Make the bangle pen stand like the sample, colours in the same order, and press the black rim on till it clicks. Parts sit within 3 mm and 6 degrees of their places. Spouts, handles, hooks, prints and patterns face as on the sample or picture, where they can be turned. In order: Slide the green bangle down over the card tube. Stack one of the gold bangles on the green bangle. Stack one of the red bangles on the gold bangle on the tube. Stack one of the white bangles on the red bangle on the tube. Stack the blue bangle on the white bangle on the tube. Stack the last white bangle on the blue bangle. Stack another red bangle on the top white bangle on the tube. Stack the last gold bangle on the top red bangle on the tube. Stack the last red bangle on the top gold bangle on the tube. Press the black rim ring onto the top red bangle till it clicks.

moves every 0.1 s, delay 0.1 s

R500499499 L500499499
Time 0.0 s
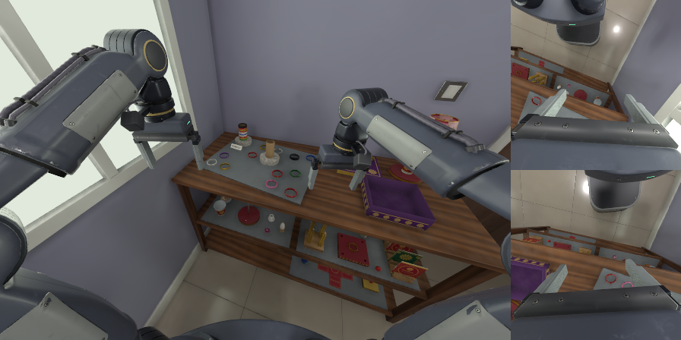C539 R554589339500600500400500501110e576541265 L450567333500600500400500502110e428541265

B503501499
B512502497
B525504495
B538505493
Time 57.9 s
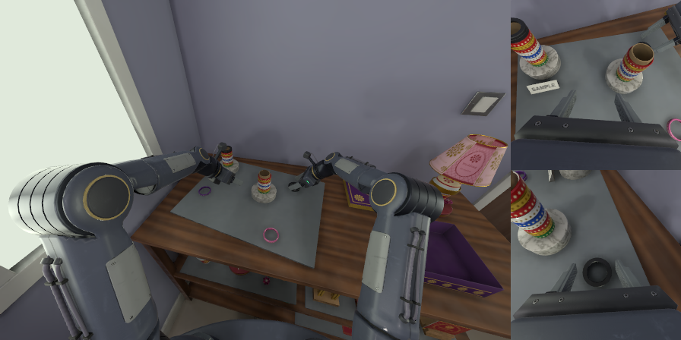C539 R543645402445577533551500586072e576569310 L475623386541577549577500436072e441545286

hold
hold
hold
R500499499500500500460
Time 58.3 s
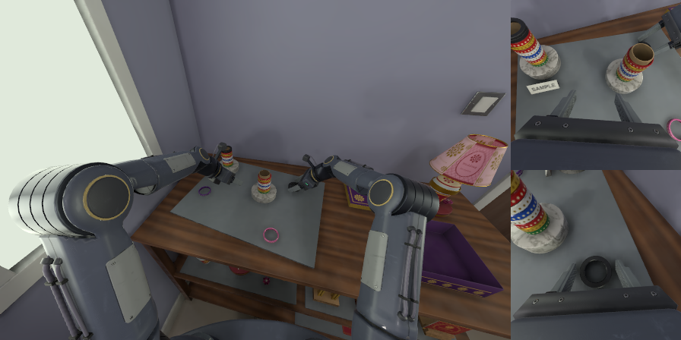C539 R543647402445577533551500586072e576570311 L475623386541577549577500436072e441545286

R500499499500500500460
R500499499500500500460
R499499499500500500460
R499499499500500500490
R500499499501500500490
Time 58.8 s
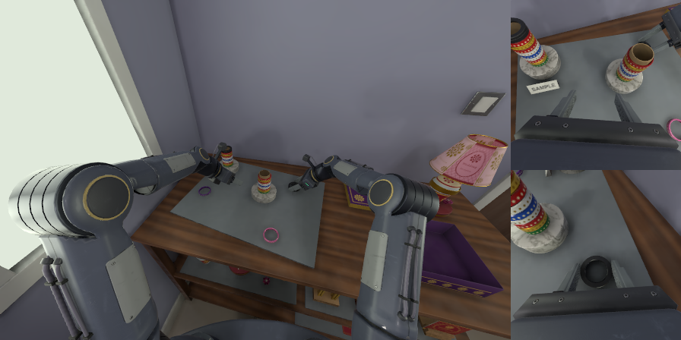C539 R543647402445577533551500586057e576570311 L475623386541577549577500436072e441545286

R500495499501500500490
R500486499
R498473499
R496460498
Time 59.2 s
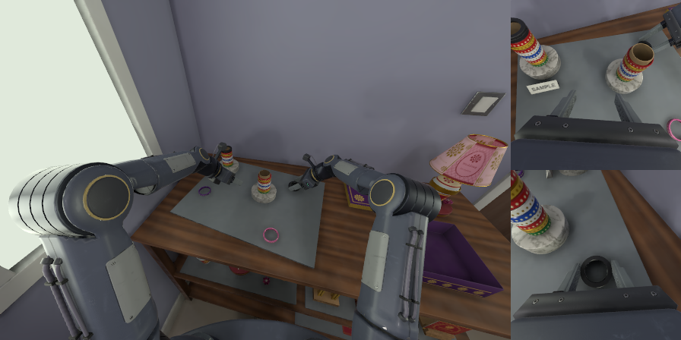C539 R543643402445577534551499586057e576568309 L475623386541577549577500436072e441545286

R491453496
R486450495
R478451493
R471455491
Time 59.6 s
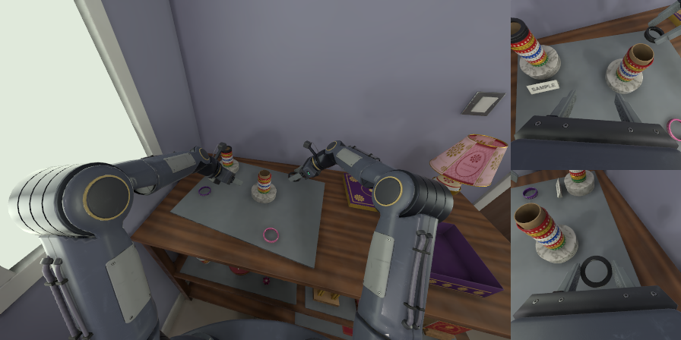C539 R539625401445577534551499586057e572561304 L475623386541577549577500436072e441545286

R464462489e487486489
R458471487
R454481486
R451489485
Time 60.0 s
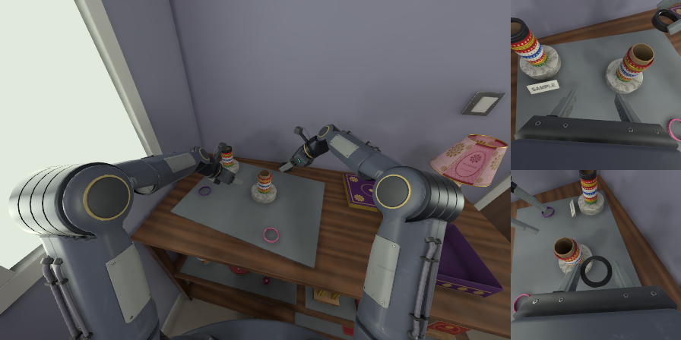C539 R527612397445577534551499586057e568556300 L475623386541577549577500436072e441545286

R457497487
R466503489
R478506492
R488507495
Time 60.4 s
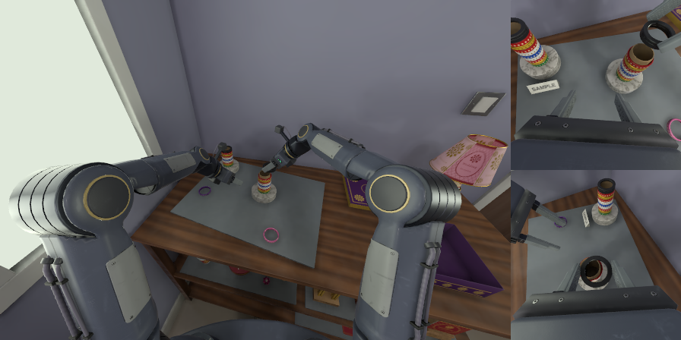C539 R508611391445577534551499586057e560552297 L475623386541577549577500436072e441545286

R496506498
R499503499
hold
hold
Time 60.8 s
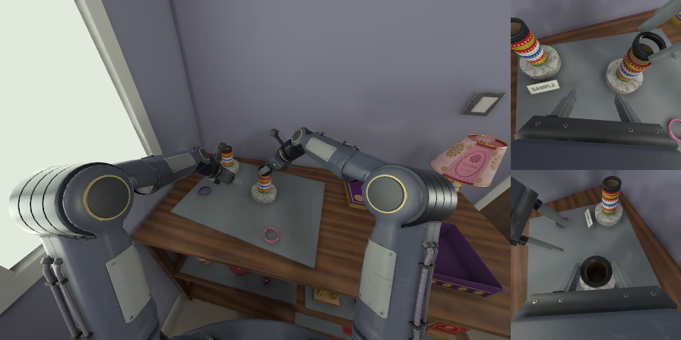C539 R506613390445577534551499586057e560552297 L475623386541577549577500436072e441545286

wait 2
R500501499499500500500
R499504499
R500506500499500501500
R500507499
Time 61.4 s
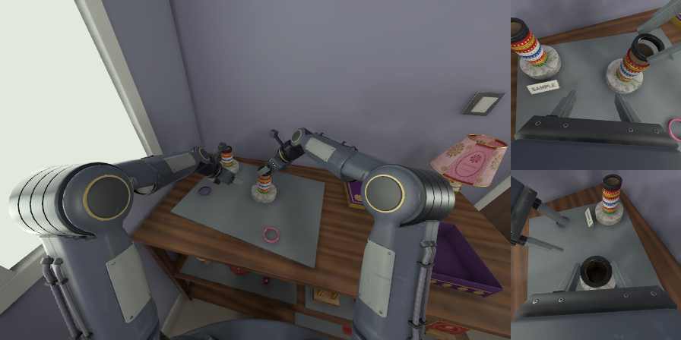C539 R506614391445577533551500586057e560553298 L475623386541577549577500436072e441545286

R500508499
R499508499
R500508499
R501510499
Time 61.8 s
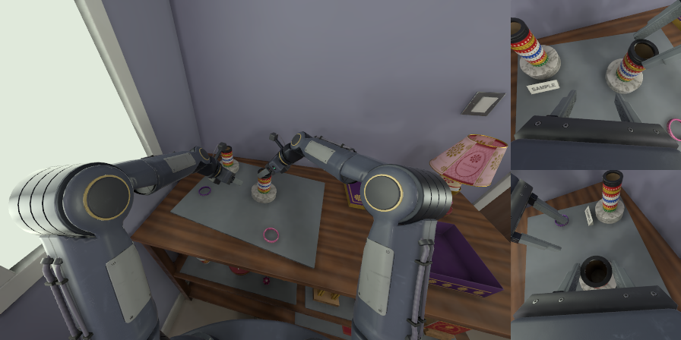C539 R506617391444576533551500586057e560553298 L475623386541577549577500436072e441545286

R501514499
R501517499
R500519499
R500520499498500498500
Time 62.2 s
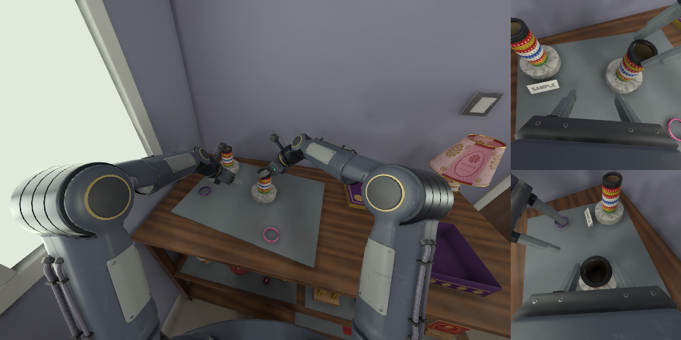C538 R506617392443575534552500586057e561554299 L475623386541577550577500436072e441545287

R500520499
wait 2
R500515498497499497500
R500510498496499496500
R500505498496499496500
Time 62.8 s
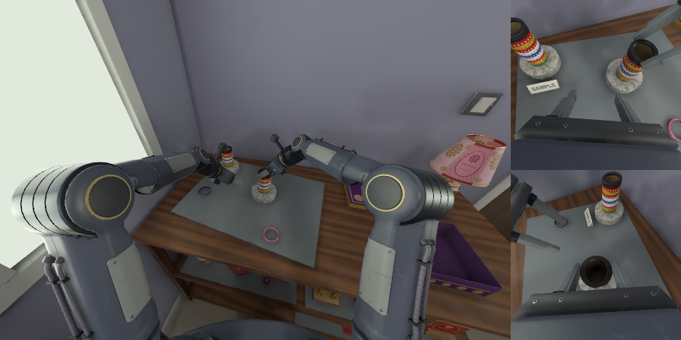C538 R506617391444575534552500586057e561553299 L475623386541577549577500436072e441545287

R500501498496499496515
R500500499
hold
hold
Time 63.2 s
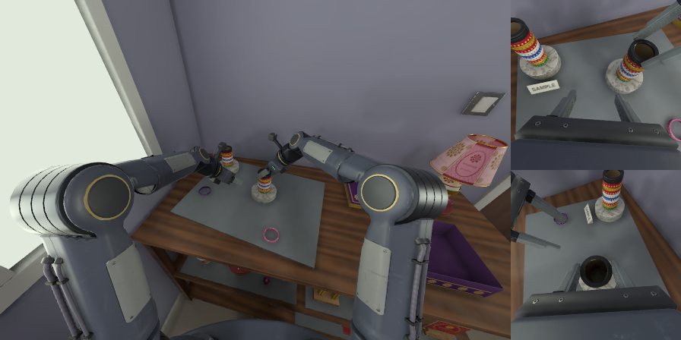C539 R506617391446578532551500586057e559553299 L475623386541577549577500436072e441545286

R500500498
hold
R501498498
R504493497
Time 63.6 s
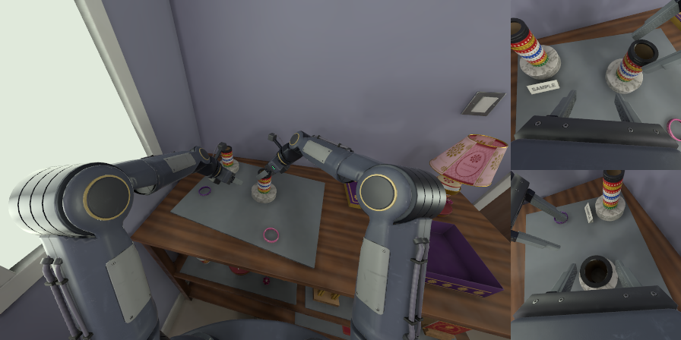C539 R506618391446578531551501586072e559554299 L475623386541577549577500436072e441545286

R508487495
R515479490
R521474485
R526469482
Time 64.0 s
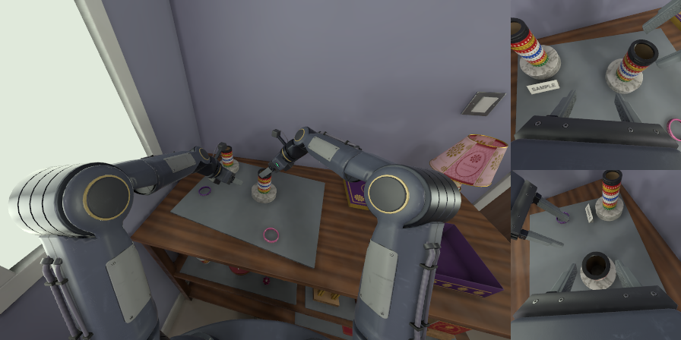C539 R511610387446578531551501586072e562551294 L475623386541577549577500436072e441545286

R527469482
R525472484
R521477486
R514484490
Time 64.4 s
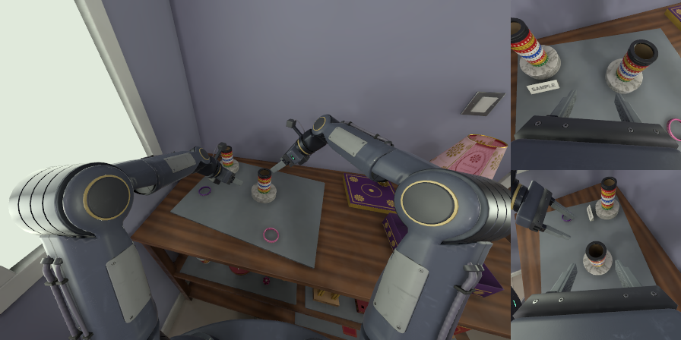C539 R521599381446578531551501586072e567547286 L475623386541577549577500436072e441545286

R509489493
R505495496
hold
R500499499
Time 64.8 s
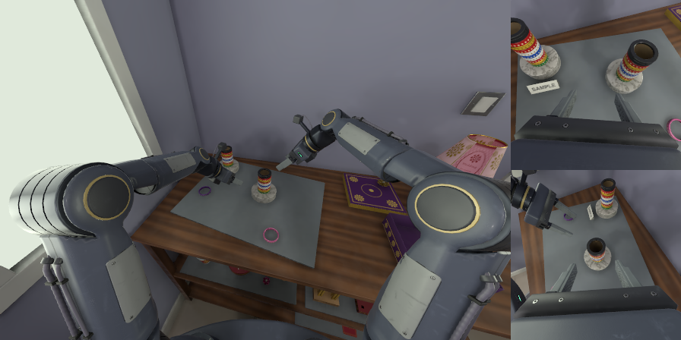C539 R524596380446579531551501586072e568546284 L475623386541577549577500436072e441545286

L500499499
hold
hold
hold
